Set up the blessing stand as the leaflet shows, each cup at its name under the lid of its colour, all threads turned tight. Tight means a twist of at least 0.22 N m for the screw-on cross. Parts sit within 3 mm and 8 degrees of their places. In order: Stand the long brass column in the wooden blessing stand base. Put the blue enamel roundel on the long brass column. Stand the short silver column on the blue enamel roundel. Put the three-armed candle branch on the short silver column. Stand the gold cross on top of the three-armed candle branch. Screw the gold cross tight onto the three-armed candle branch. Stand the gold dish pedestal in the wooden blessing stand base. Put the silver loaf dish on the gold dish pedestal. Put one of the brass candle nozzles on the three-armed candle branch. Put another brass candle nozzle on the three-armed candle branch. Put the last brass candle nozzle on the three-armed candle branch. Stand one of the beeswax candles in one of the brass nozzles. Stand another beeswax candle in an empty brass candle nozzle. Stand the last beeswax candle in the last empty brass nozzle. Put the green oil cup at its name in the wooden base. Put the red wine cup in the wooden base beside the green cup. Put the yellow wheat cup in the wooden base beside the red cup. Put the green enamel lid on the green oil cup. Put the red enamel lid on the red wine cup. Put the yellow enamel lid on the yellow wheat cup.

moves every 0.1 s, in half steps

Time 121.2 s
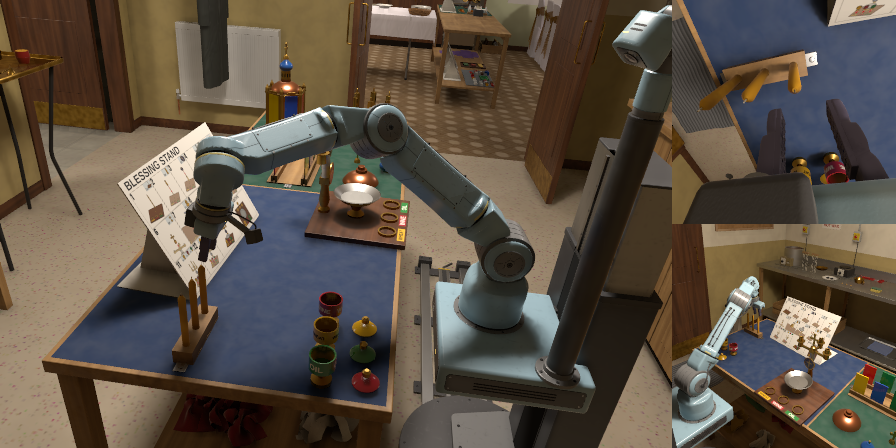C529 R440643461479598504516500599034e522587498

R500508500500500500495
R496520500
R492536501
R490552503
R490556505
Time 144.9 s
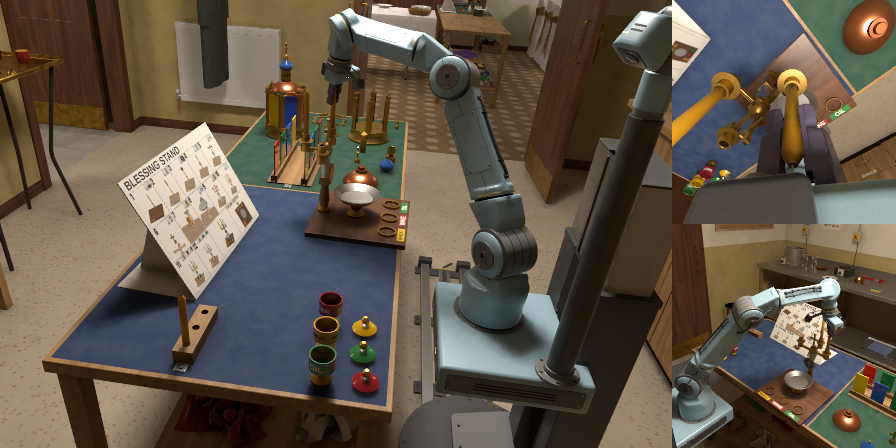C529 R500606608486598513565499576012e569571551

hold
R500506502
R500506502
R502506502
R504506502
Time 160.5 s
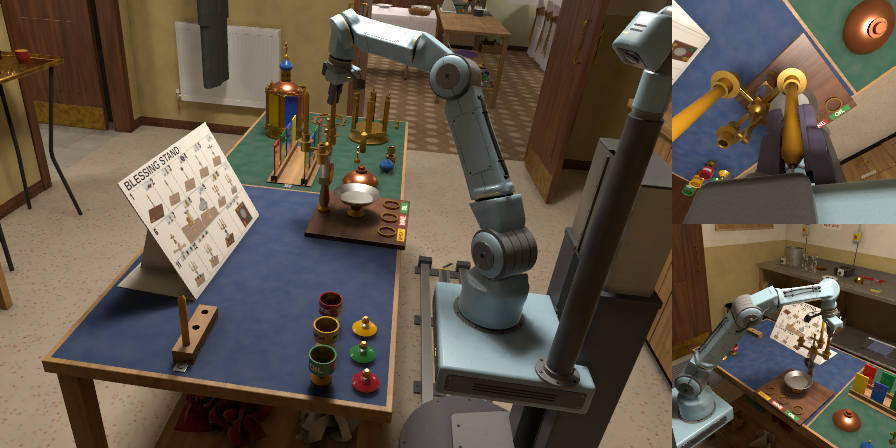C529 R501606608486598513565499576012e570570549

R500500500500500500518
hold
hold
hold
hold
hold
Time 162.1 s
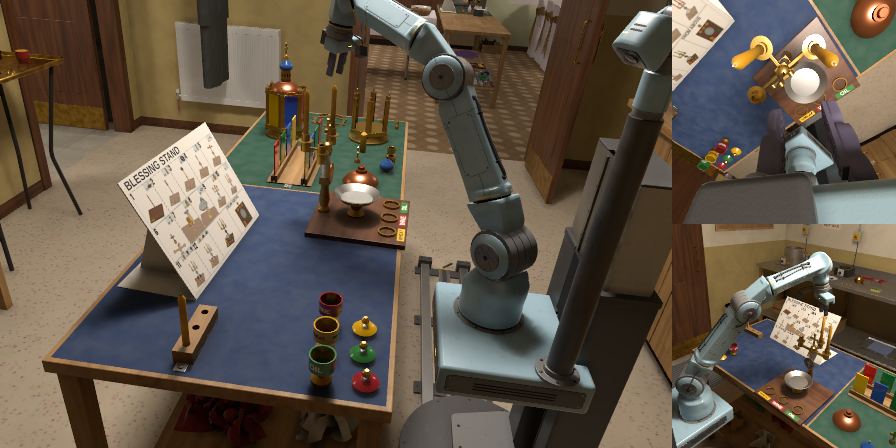C529 R499583595486598512563500578030e564568541

R458504383500492500500
R456512381498490500500e511476451
R456518383498490500500e507482458
R455522385500490500500e503484460
R458526383500490500500
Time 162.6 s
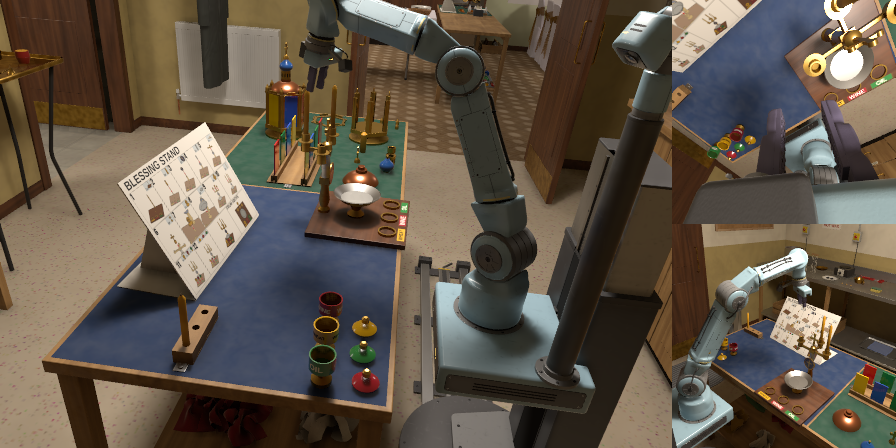C529 R486586560485598510555500583030e566561528

R457528387500490500500
R457530389498488500500
R457532389498488500500
R455534387500488500500
R457534389500488502500
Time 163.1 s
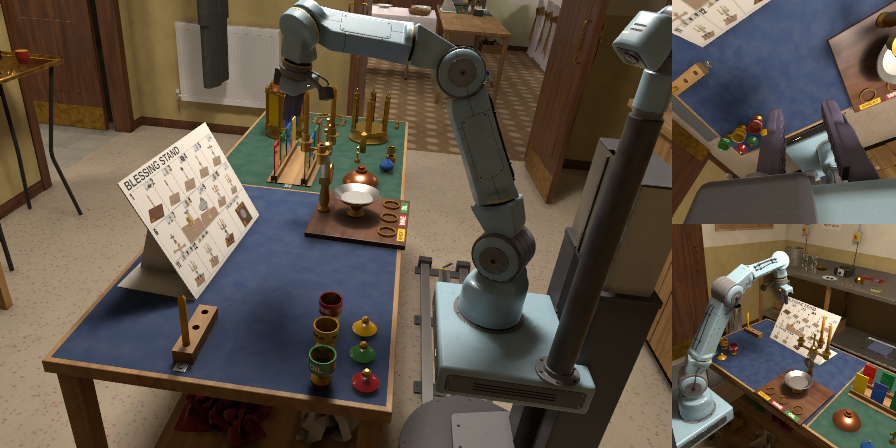C529 R473595528484598508546500589030e562560519

R457538391500488502500
R457538391500488500500e457518483
R457540391500488500500
R457542391498488500500
R457542391500488502500
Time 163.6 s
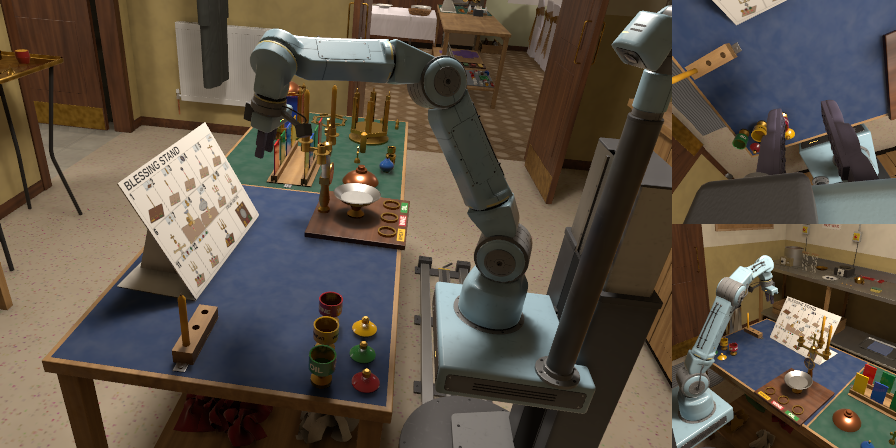C529 R462606498483598506536501593030e550565512

R455546391500490502500
R459546393500490502500
R457548393500488502500
R457552393500488500500
R457554397500490500500e437554448
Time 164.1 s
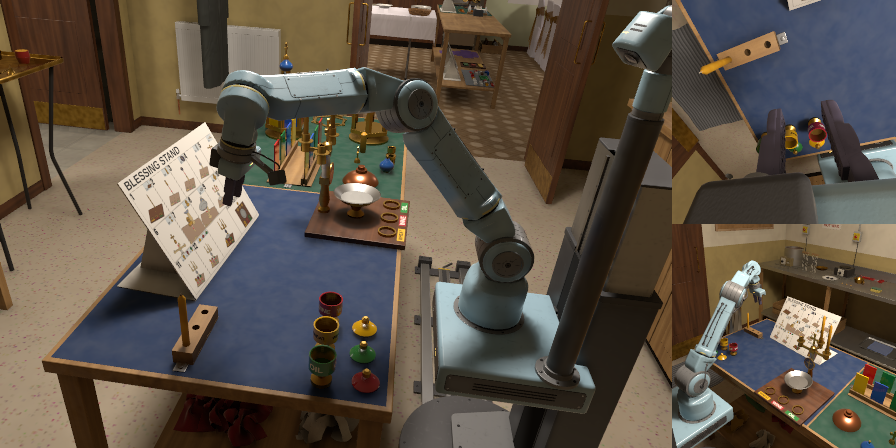C529 R450619468481598505526500597030e534575499

R457556395498492502500e440560442
R458558401498492502500e446564434
R460564403500492502500e451568429
R463566415500492502500e454566433
R472562436500494502500
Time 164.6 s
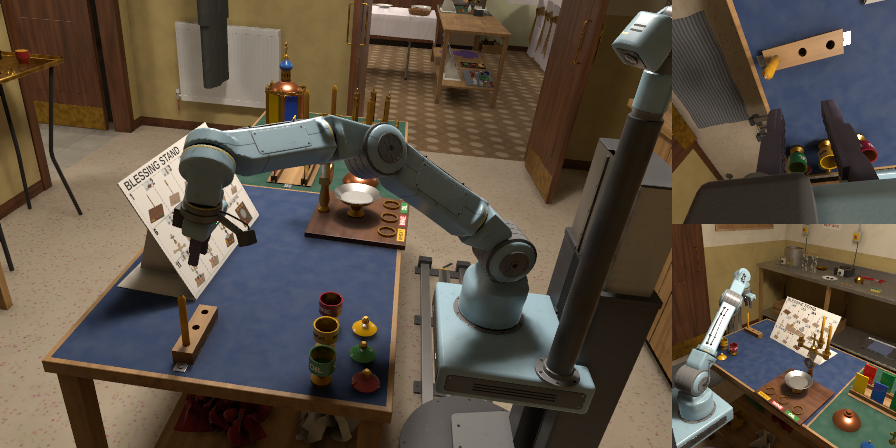C529 R439635441480598503518501598030e519593481

R481556459500496500500
R489536481
hold
hold
hold
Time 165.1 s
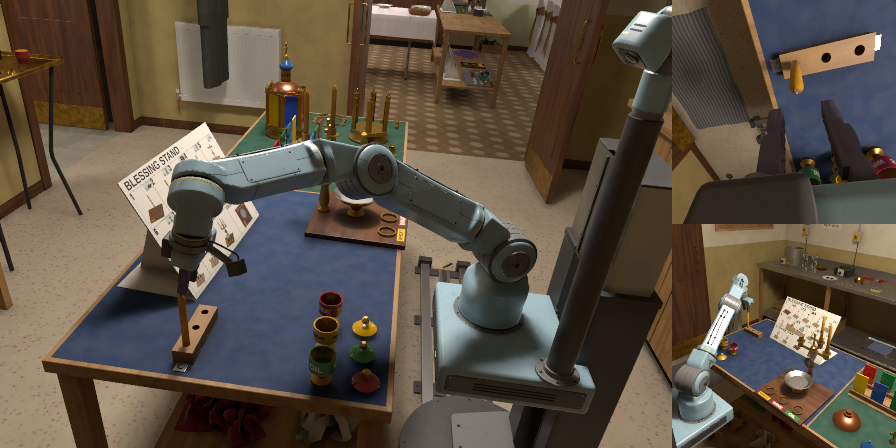C529 R436644436480598503516501599030e516600477

hold
R496514502
R494528502
R490544503
R488554503502498502500
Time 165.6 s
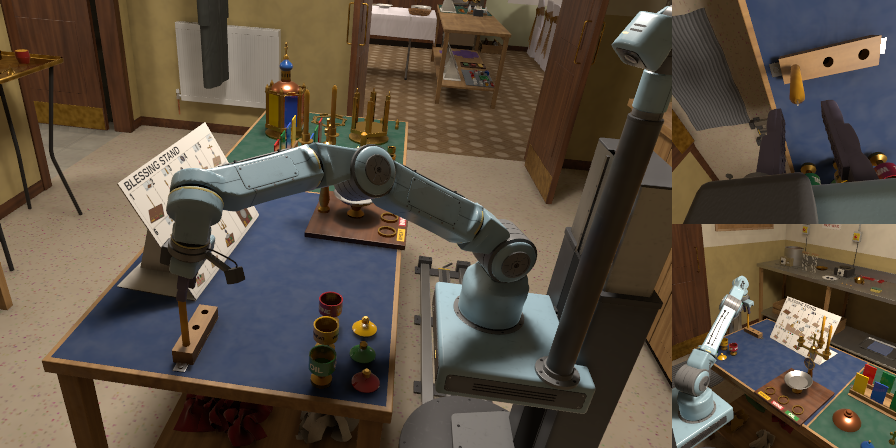C529 R435649436480598503516501599030e515601477

R488558505
R490552503
R494540506
R496528506
R498510506
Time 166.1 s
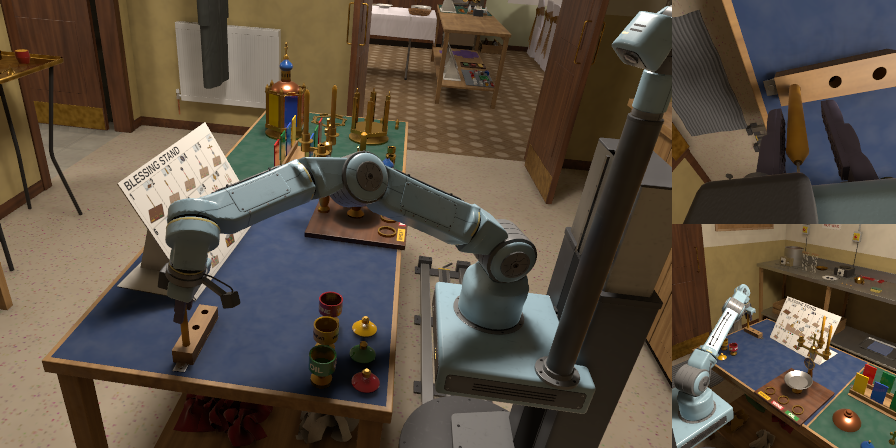C529 R433662437479598503515500599030e512605479

hold
R500500500
hold
R500500500500500500477
hold
hold
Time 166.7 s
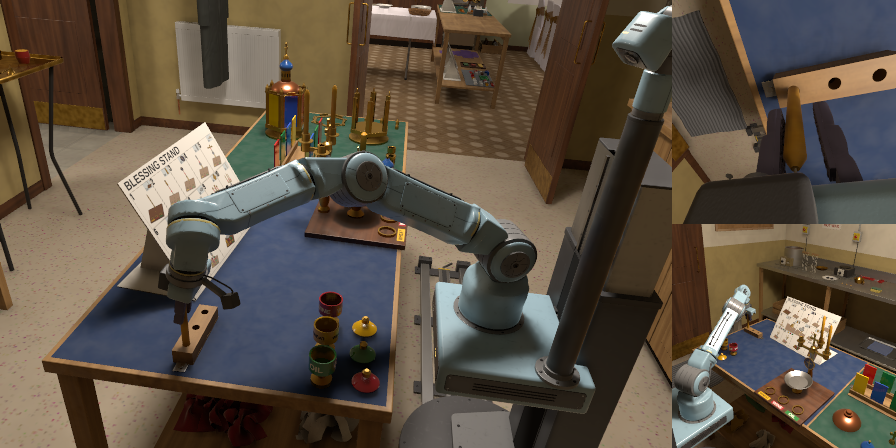C529 R433662438479598503515500599018e512605479

hold
hold
hold
R500496498
R500478498
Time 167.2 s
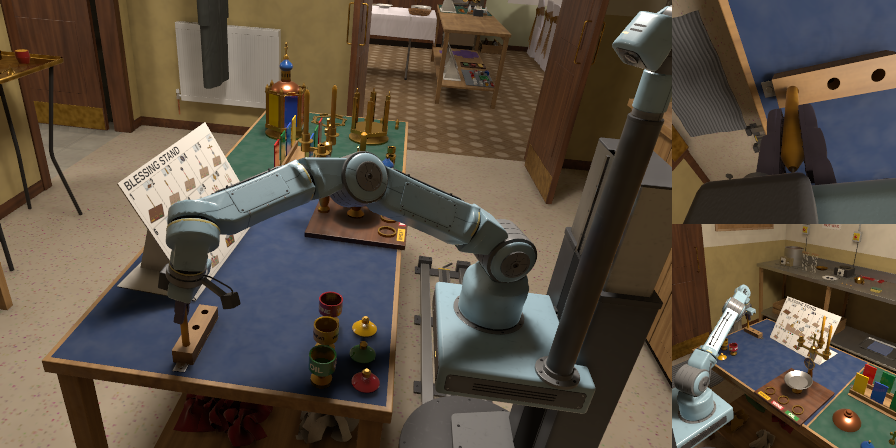C529 R433662438479598504515500599012e512605479

R500454500
R504436506
R509428517
R521420545e523450540
R533418572
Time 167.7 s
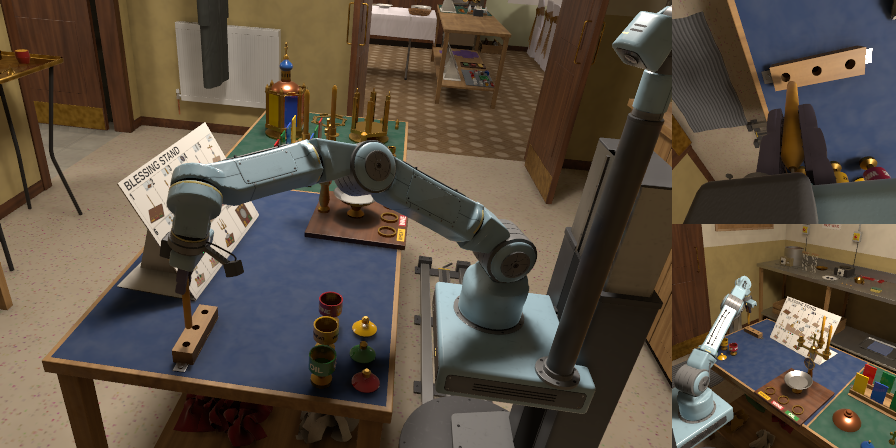C529 R435645442479598503515500599012e516598482

R540422593500502500500
R546432595
R547438601
R549440605
R547446603e562448566
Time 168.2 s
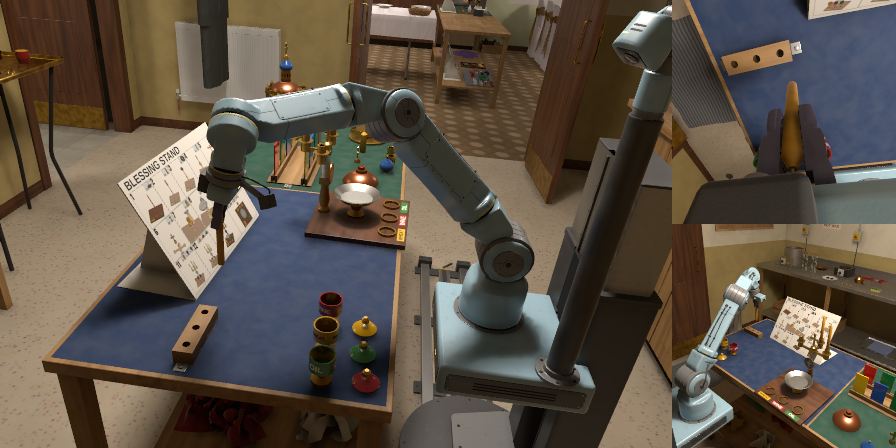C529 R447626469479598503516500599012e532577502

R549446605e564454562
R549450607500502498500e567456555
R549452605e567460545
R547456605e566466538
R549456605e566472532
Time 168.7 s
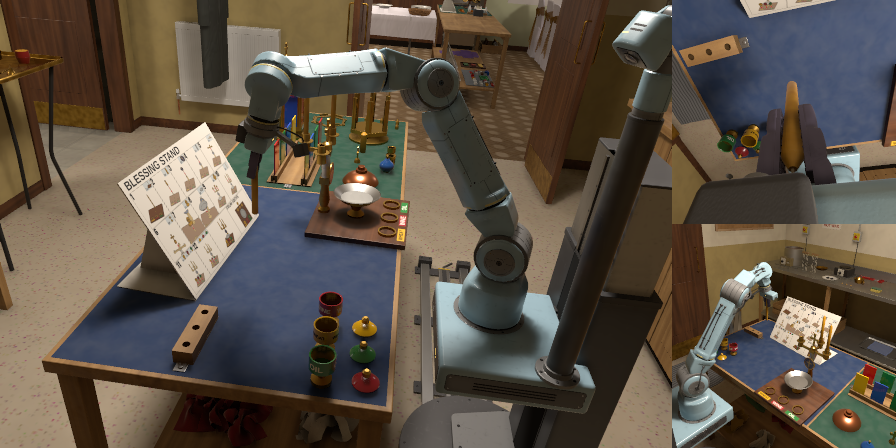C529 R460613498480598503517500599012e550566516

R551458610e564474528
R549460609500502500500e559478524
R549462611e555482522
R553464612e551486521
R551468612
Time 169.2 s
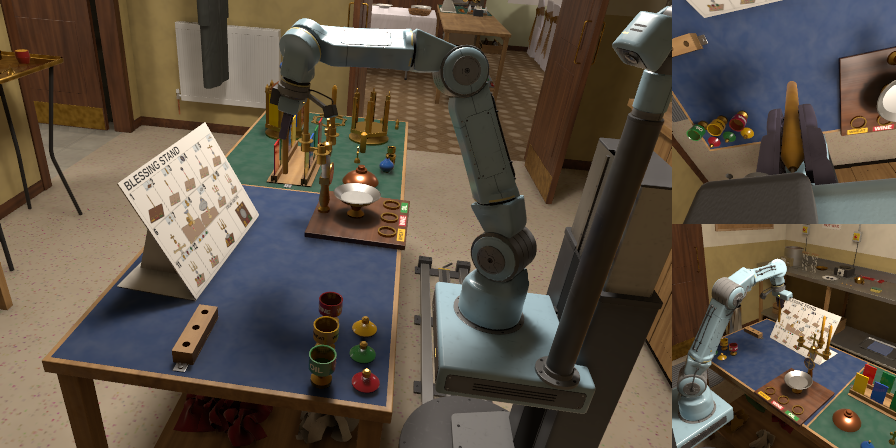C529 R474602529479598503518501598012e566560523

R551470614
R551472614
R553478610
R551488608
R544500599500502500500
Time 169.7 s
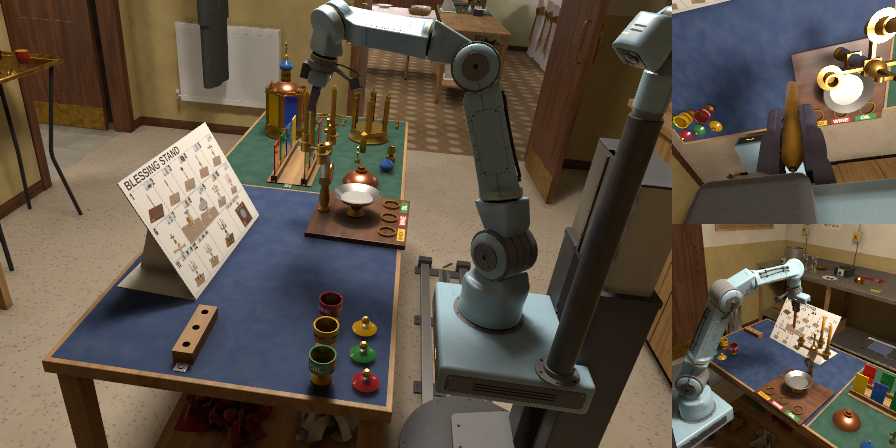C529 R489595559480598503518501598012e574559529

R531516572
R519524541
R509518517
hold
R500500500
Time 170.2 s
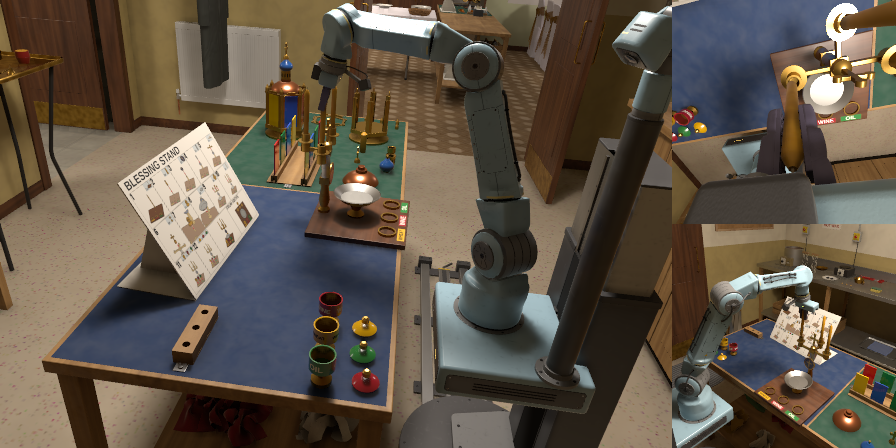C529 R494599570480598503519501598012e577560532

hold
hold
R500504502e501502508
R498510502500500498500e501502510
R498512502e500502506
R498512500
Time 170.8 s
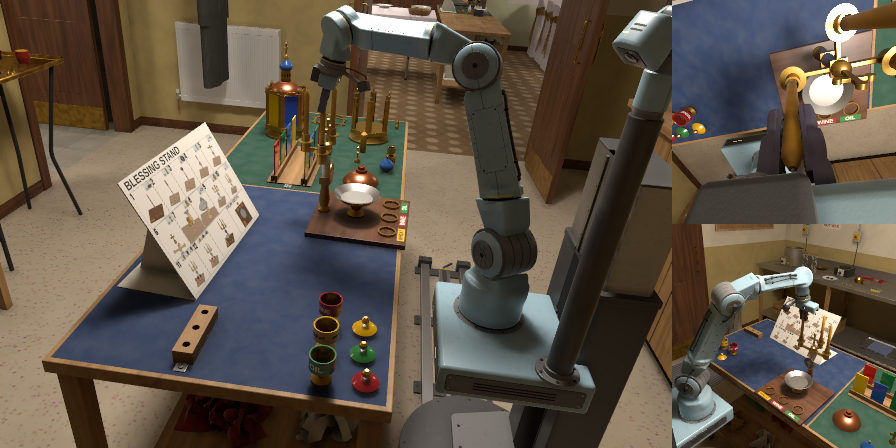C529 R493601571481598503519500598012e577560534

R502512500
R502512500
R500510500
R500510500
R500512500
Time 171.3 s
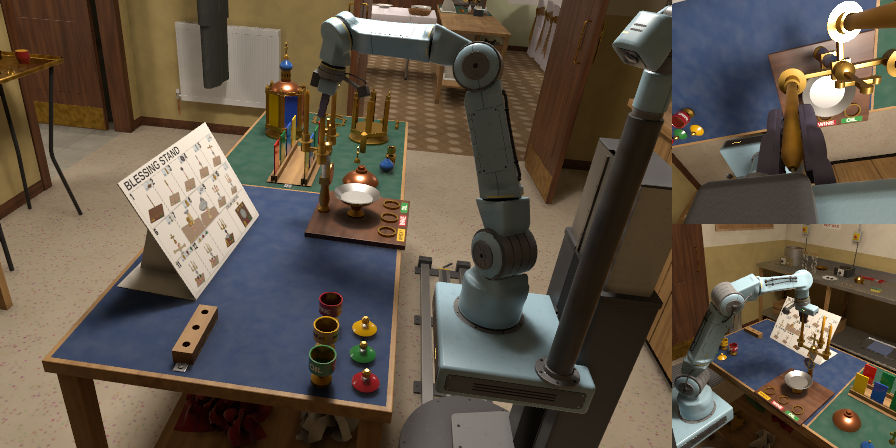C529 R494604571481598503519500598012e577560534

R500512500
R500510500
R500510500
R500508500
hold
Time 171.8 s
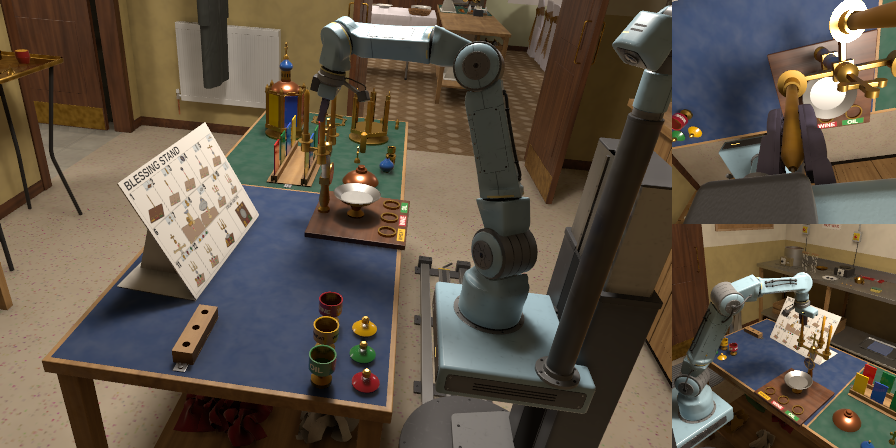C529 R494606571480598504519500598012e577560534

hold
R500500500
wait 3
R500500500500500500540
R500500500500500500540
R500500500500500500540
R500500500500500500540
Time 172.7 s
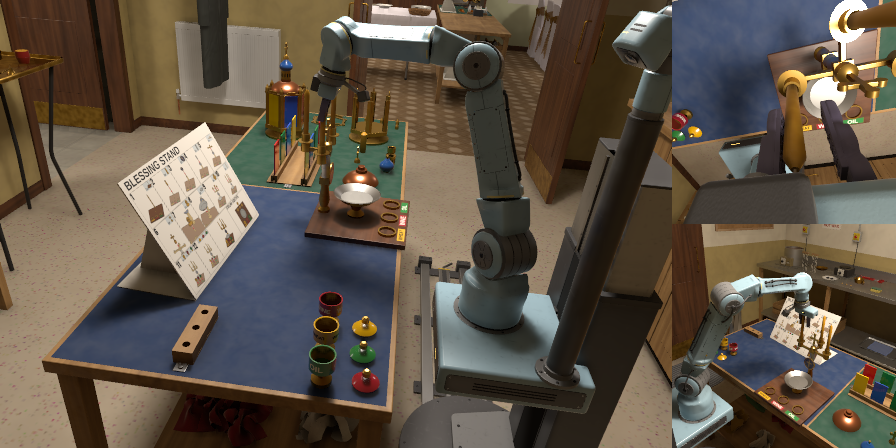C529 R494606571480598503519500598037e577560534

hold
hold
hold
hold
R500498500
R502482496
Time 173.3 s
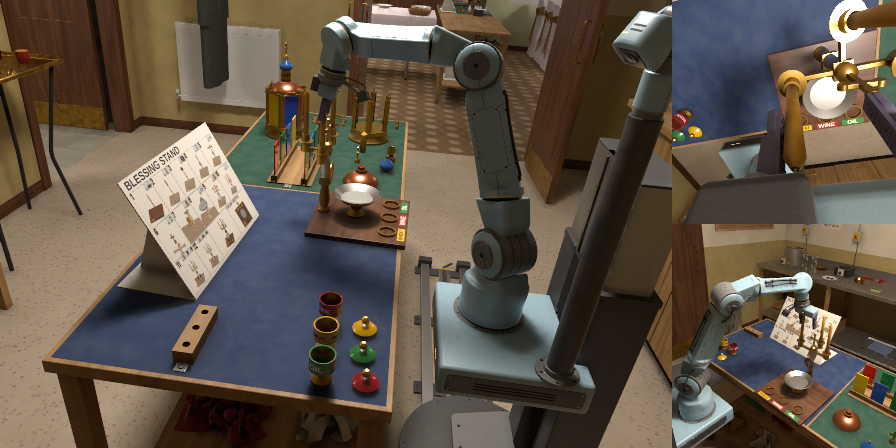C529 R494606571481598503519500598063e577560534

R507464492
R511450493
R510438495
R511432491
R511436479
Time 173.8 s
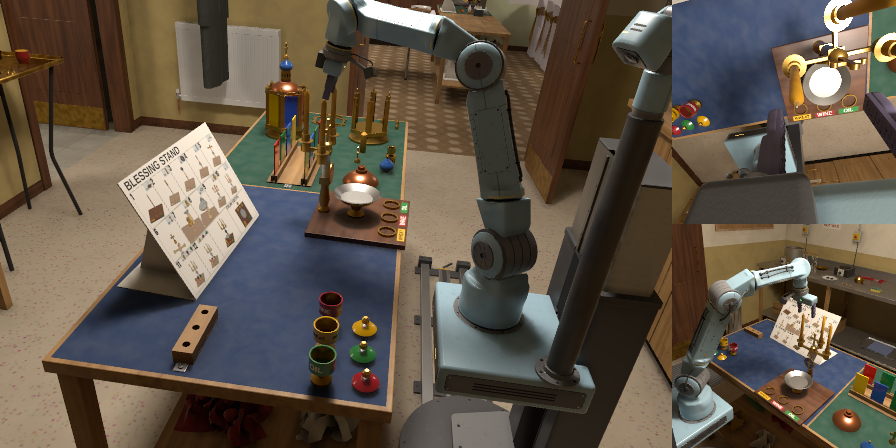C529 R496590568480598504519500598063e578559531

R508456440498502498500
R505482400498504496500
R502510380500504496500
R500528380498504496500
R500538380498504496500
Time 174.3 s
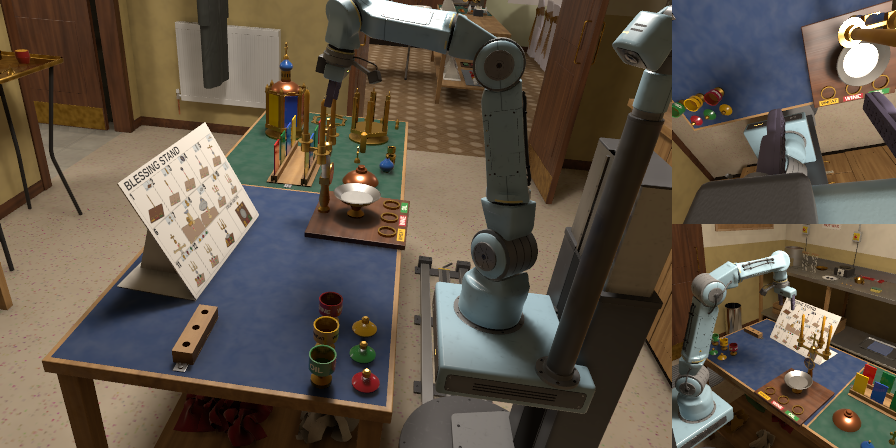C529 R497590540483599503522501597063e582554516

R500544378498504496500
R500548380498504496500
R498552382498506496500
R498552384498506496500
R500554382498504496500
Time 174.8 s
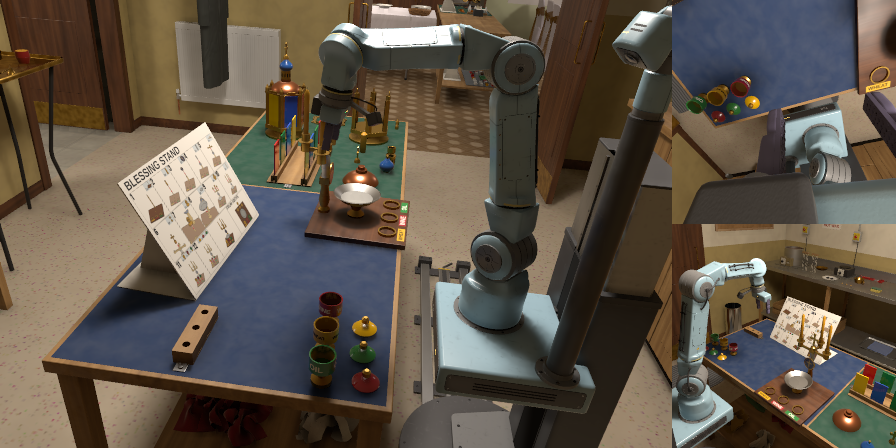C529 R497603507487599502527501596063e585552505

R499556388498504496500e486502501
R499558388498506496500e473504510
R497558388498506494500e459508509
R498560386498506494500e447512509
R498564386496506496500
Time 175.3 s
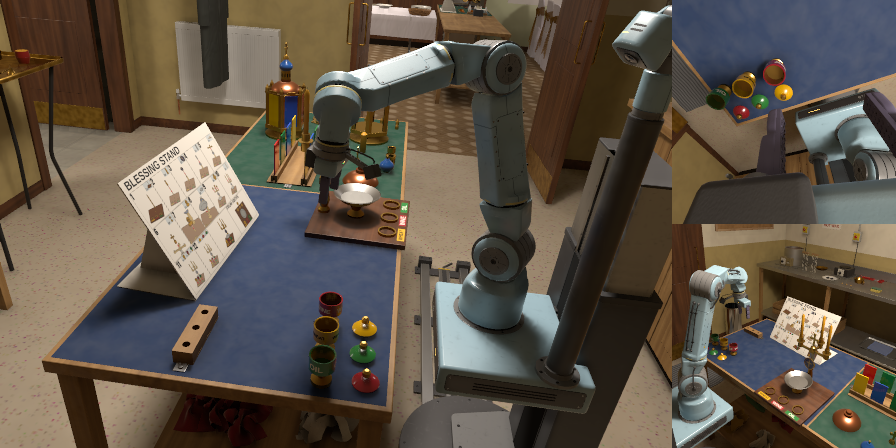C529 R496620476492600502532501595063e576554506

R499564390496506496500
R499564394498506496500
R497568392498506496500
R497570392498504496500
R499572394498504496500e414542462
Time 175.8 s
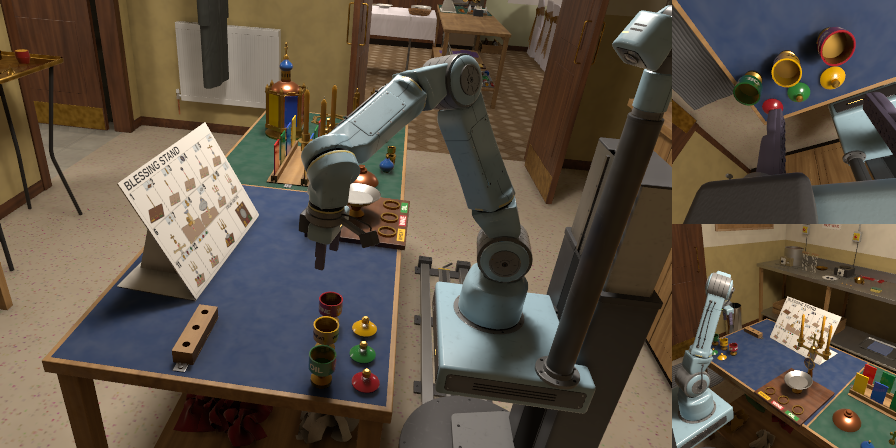C529 R496637449496600501536501593063e555561501

R499574398498506496500e419546455
R497576400e425550445
R496580406498504498500e432550439
R497576422498504498500e442550444
R497566448
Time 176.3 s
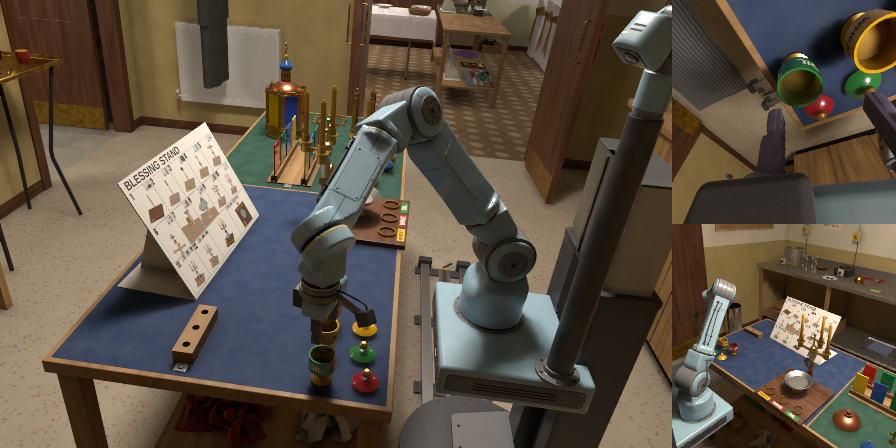C529 R496660421500600500540500592063e536575487

R498550472500502500500
R499526490
R498508498
hold
hold
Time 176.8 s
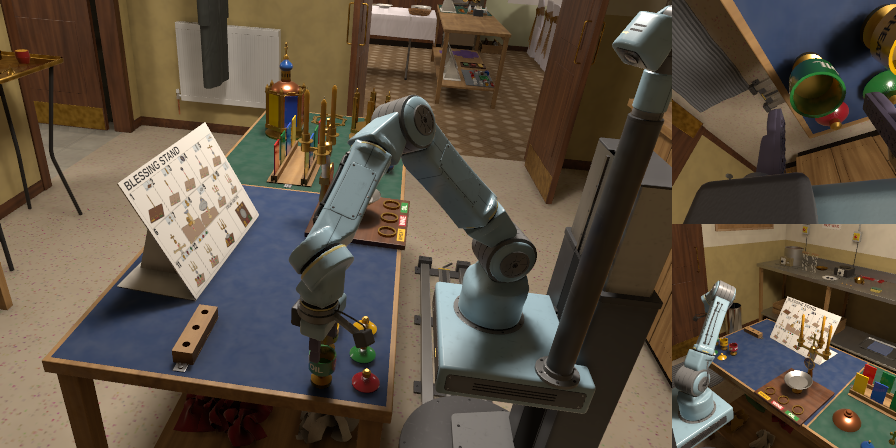C529 R496665419500600500541500591063e532578483

R500512500
R500526502
R500538502
R502542502
R502536504
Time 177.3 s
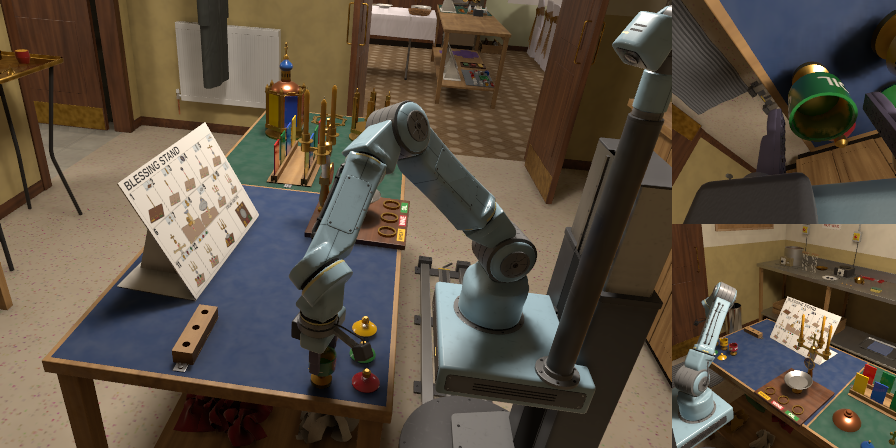C529 R496673419500600500541500591063e530581482

R502524506
R502510506
hold
hold
hold
R500500500500500498477
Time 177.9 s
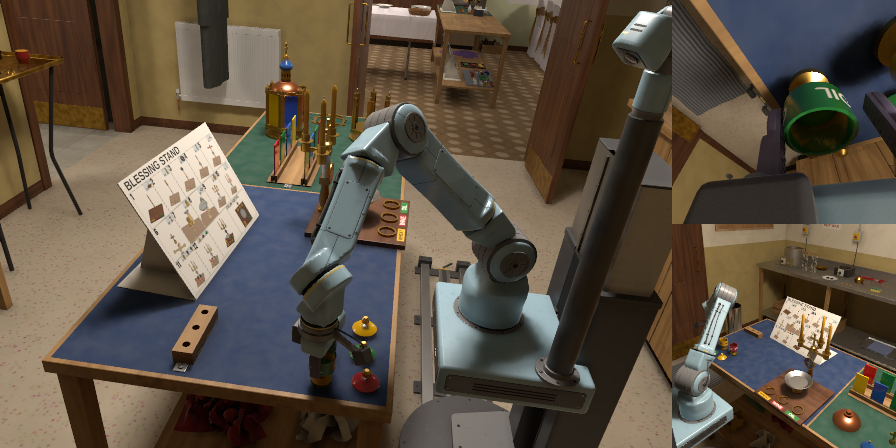C529 R496675420500600500541500591063e529582482

hold
hold
hold
hold
hold
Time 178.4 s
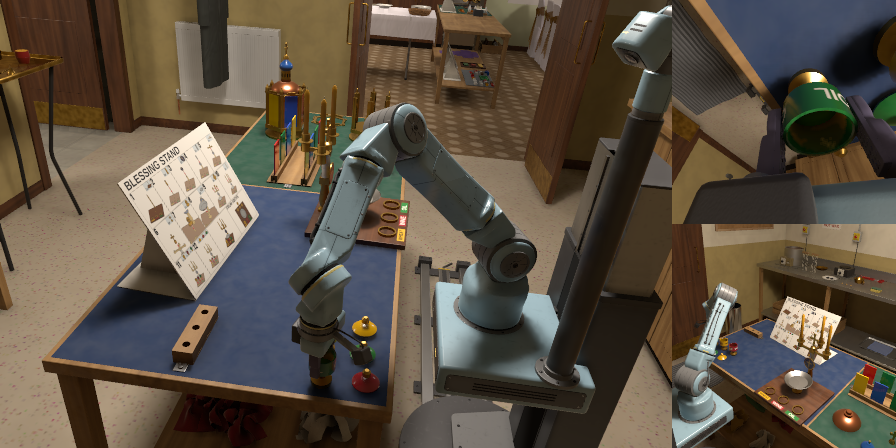C529 R496675420500600500541500591049e529582482

hold
hold
R504490500
R512472501
R532450508
R553432522500498500500e552448533
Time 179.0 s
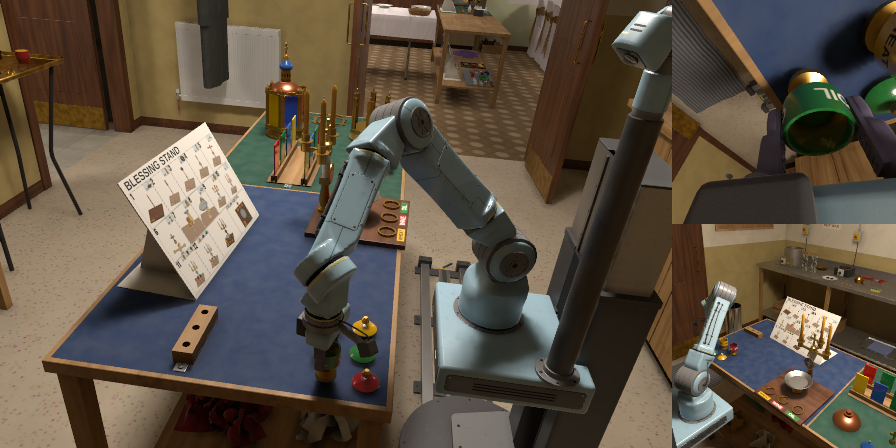C529 R499670421500600500541500591049e533578484

R567424543500496500500e569436549
R572428567500496500500e586432558
R565442580500496500500
R556456590
R550468597500496498500
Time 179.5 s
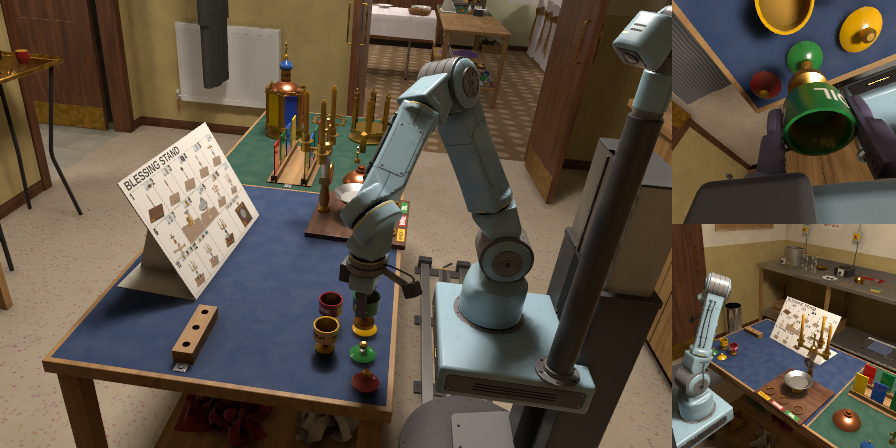C529 R517652439500600499538501592049e557561498

R545476603502496498500e625452514
R541480605502496498500e637460483
R541482613500496500500
R538486623500494500500
R536490623
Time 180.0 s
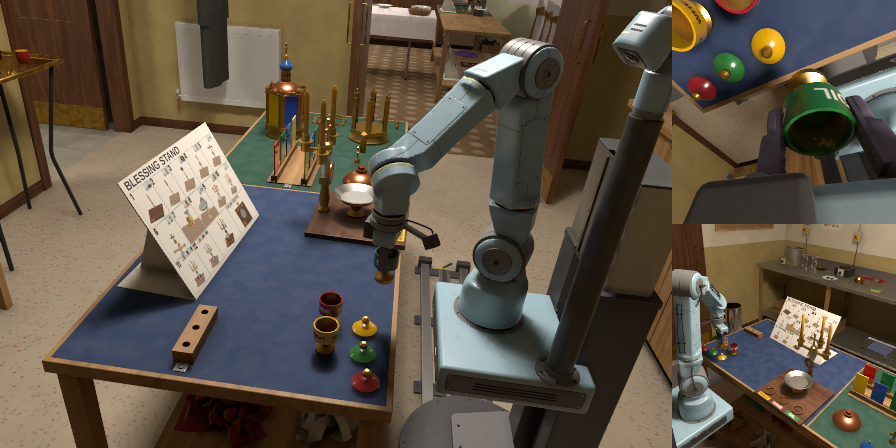C529 R528647469500600499534501594049e592551494

R536492625502496500500
R534496625502494500500
R532498624500494498500
R530500626500494498500
R530502626
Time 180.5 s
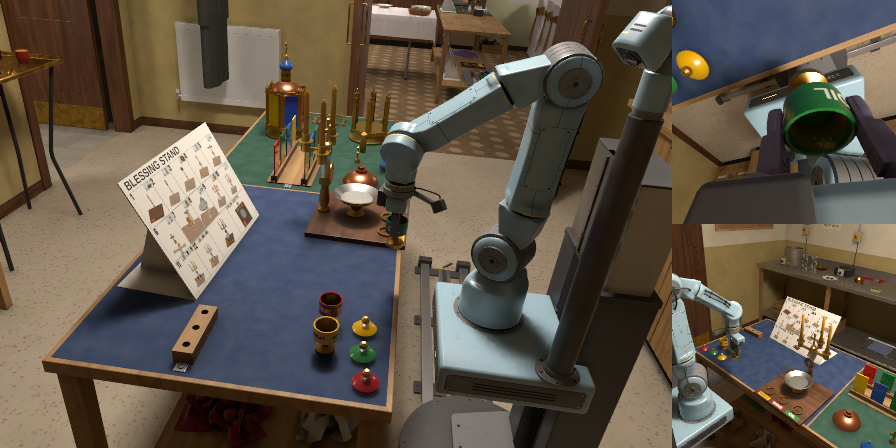C529 R538646503500600499529501596049e605552487

R528504628502496500500
R526506628502494500500
R526510628502494500500
R524512628502496498500
R522516630502496498500
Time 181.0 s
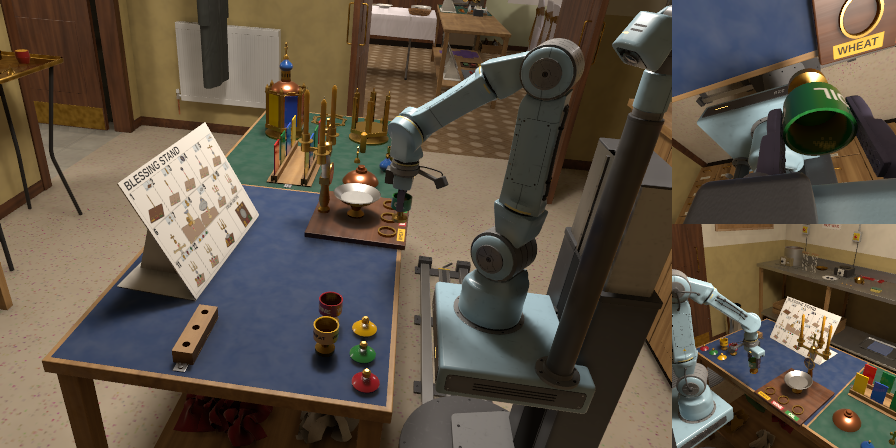C529 R545648537500600499525501597049e599551496

R520518628502496500500
R518522627502496500500
R515528631502496500500
R512534629500496498500
R508538623500496498500e463526604
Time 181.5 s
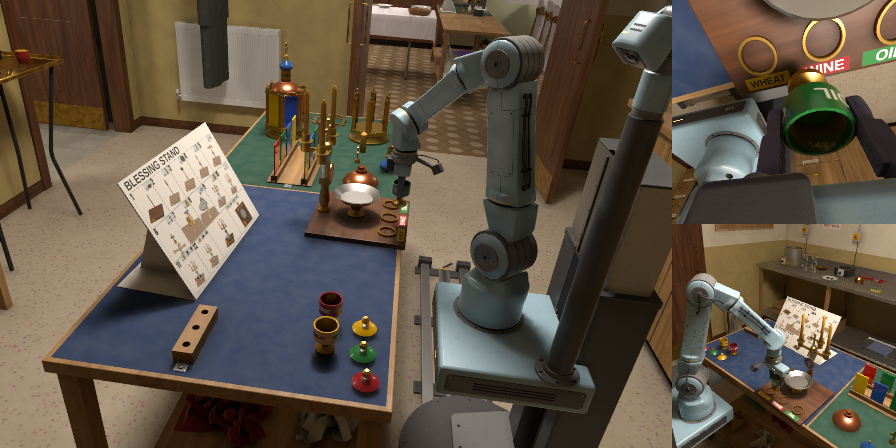C529 R550655570500600499521501598049e587554518

R502546618502496500500
R499548606
R495542582502498500500
R494532554
R496518530
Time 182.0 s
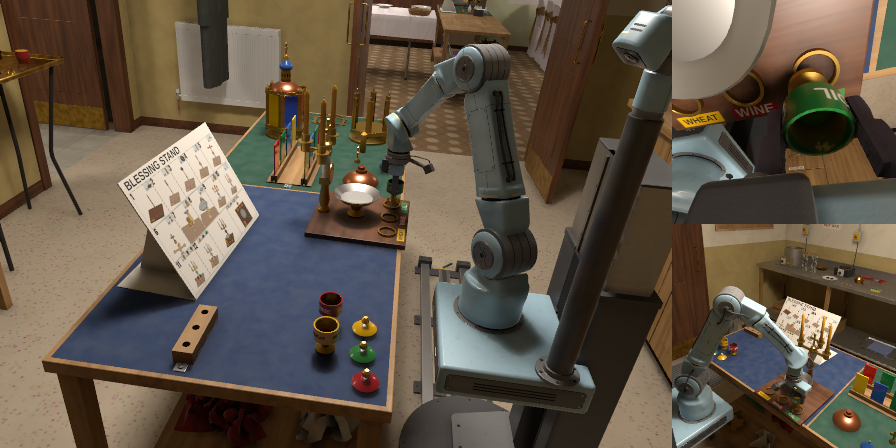C529 R550666595500600500519500598049e580562540

hold
hold
hold
R498502500
R498506502
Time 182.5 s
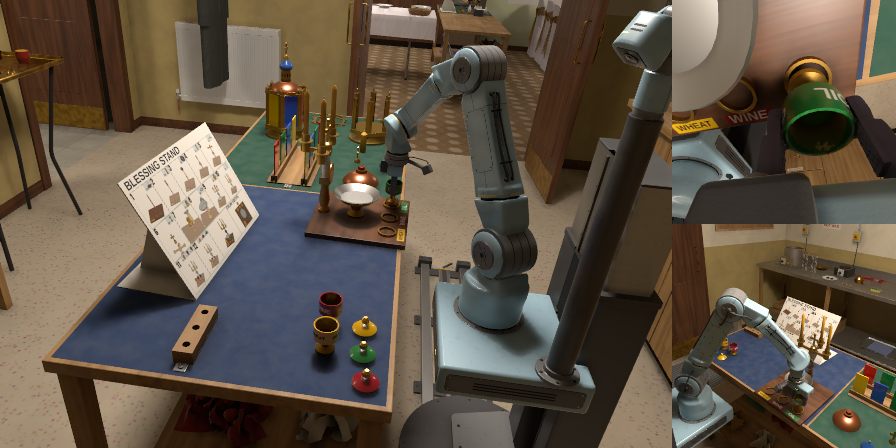C529 R549667596500600500519500598049e579563541

R498508502500500498500
R500510502
R500510500
R500510500
R500510500
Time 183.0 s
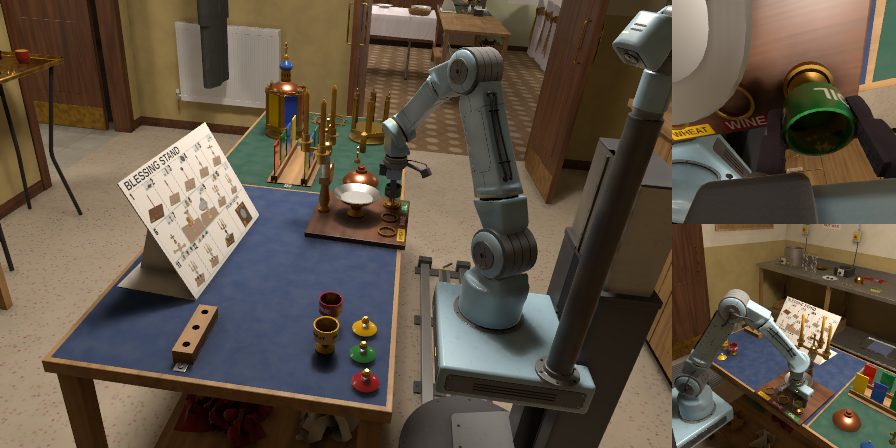C529 R549670596501600500519500598049e578564543

R500508500
hold
hold
R500504500500500500515
hold
R500502500
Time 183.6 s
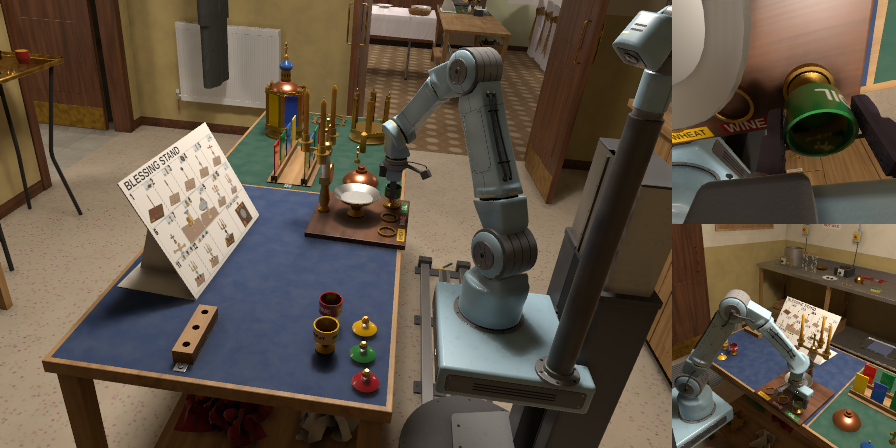C529 R549671596501600501519499598059e578564544

hold
R500496498
R498482496
R499462492
R497444490
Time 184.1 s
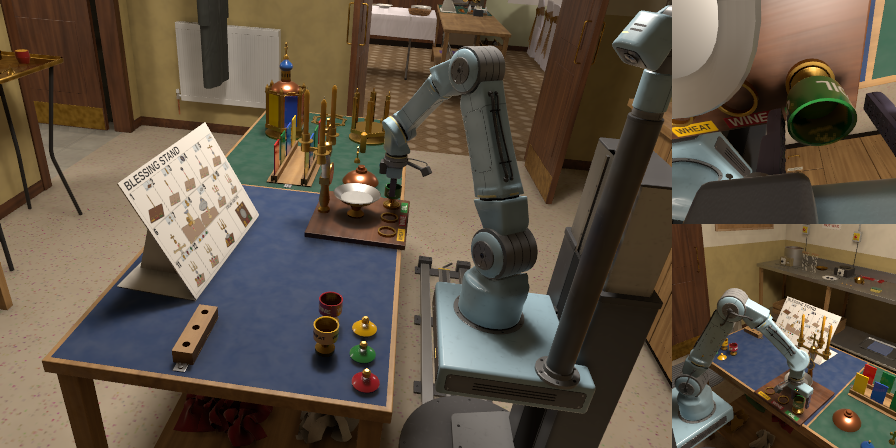C529 R549667595501600501519499598064e579562541

R495438482
R483442453
R473448422
R464460401
R463472393498498500500
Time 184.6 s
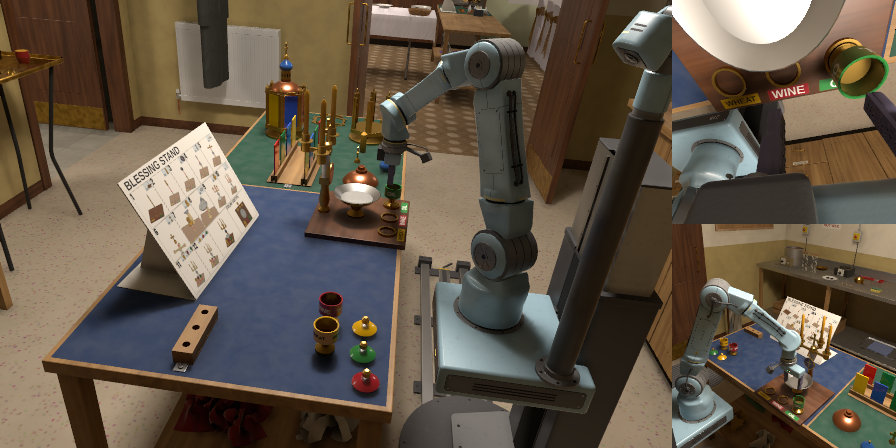C529 R543652580501600501519499598064e583556524

R461480387
R461486385
R459492385
R461496389
R461498385500498500500
